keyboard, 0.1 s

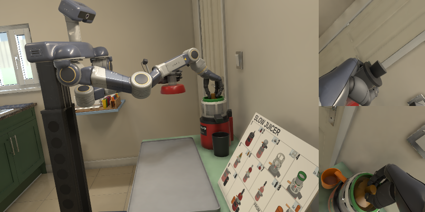R 252 231 1277, -1 100 0, 96 1 27, 17, tips 15 29 124, 21 61 126, 4 62 125, -13 57 122, -28 59 109. L 105 114 1434, 97 0 -26, -26 4 -96, 5, tips 16 -29 121, 23 -52 124, 4 -45 121, -12 -50 122, -25 -54 107. Base. Camera 502, -2 20 98, 100 10 0

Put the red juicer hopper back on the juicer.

R> r1 z8 thumb 0 -3 0 index 0 4 -1 middle 0 3 0 ring 0 5 0 little 0 4 0 L> x5
